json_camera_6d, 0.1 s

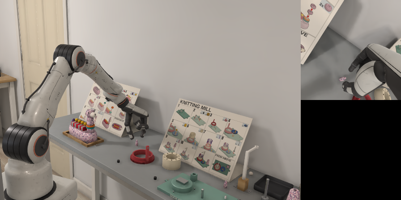R -71 189 1700, 5 99 13, 87 -11 49, 21, tips 22 36 177, 22 96 178, 9 61 105, -14 57 94, -30 56 84. Base. Camera 1552, 3 -96 -29
{"arm": {"position": [-0.071, 0.189, 1.700], "rotation": [-0.497, -0.092, 0.863, 0.866, -0.109, 0.487], "gripper": 0.021, "thumb": [0.022, 0.036, 0.177], "index": [0.022, 0.096, 0.178], "middle": [0.009, 0.061, 0.105], "ring": [-0.014, 0.057, 0.094], "little": [-0.030, 0.056, 0.084]}, "base": [0.000, 0.000, 0.000]}

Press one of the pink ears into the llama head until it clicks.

{"arm": {"position": [-0.071, 0.189, 1.701], "rotation": [-0.497, -0.091, 0.863, 0.866, -0.110, 0.488], "gripper": 0.022, "thumb": [0.022, 0.036, 0.177], "index": [0.022, 0.096, 0.178], "middle": [0.009, 0.062, 0.105], "ring": [-0.014, 0.057, 0.093], "little": [-0.030, 0.056, 0.083]}, "base": [0.000, 0.000, 0.000]}
